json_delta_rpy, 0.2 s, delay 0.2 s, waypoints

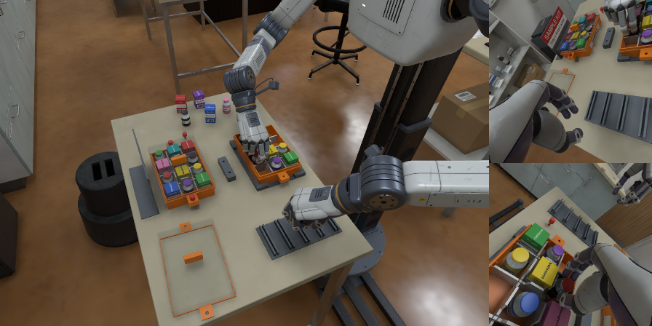R 429 -37 64, 4 4 -100, 3 100 4, 25, tips 16 26 125, 24 65 126, 6 67 126, -10 41 59, -22 40 54. L 471 276 153, 0 0 -100, -68 74 0, 23, tips 15 -28 124, 24 -66 126, 6 -66 125, -10 -41 66, -21 -39 59. Base. Camera 769 579 761, -30 -62 -72, -90 43 0

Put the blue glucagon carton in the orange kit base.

{"right": {"position": {"x": -0.3, "y": -0.8, "z": 19.9}, "rotation": {"roll": 0.2, "pitch": 0.3, "yaw": 0.0}, "grip": 0.24, "thumb": {"thumb_x": -0.5, "thumb_y": 1.2, "thumb_z": -0.5}, "index": {"index_x": 0.0, "index_y": 0.5, "index_z": 0.0}, "middle": {"middle_x": 0.0, "middle_y": -1.1, "middle_z": -1.0}, "ring": {"ring_x": 0.1, "ring_y": -0.5, "ring_z": 3.4}, "little": {"little_x": 0.9, "little_y": -1.4, "little_z": 2.8}}, "left": {"position": {"x": -0.5, "y": -0.1, "z": -0.2}, "rotation": {"roll": 0.1, "pitch": 0.1, "yaw": -0.5}, "grip": 0.23, "thumb": {"thumb_x": 0.2, "thumb_y": 0.0, "thumb_z": 0.0}, "index": {"index_x": 0.0, "index_y": 0.1, "index_z": 0.0}, "middle": {"middle_x": 0.0, "middle_y": 0.1, "middle_z": 0.0}, "ring": {"ring_x": 0.0, "ring_y": 0.0, "ring_z": -0.2}, "little": {"little_x": -0.1, "little_y": 0.1, "little_z": -0.5}}, "base": {"forward": 0.0, "left": -0.3, "turn_left": 0.0}}
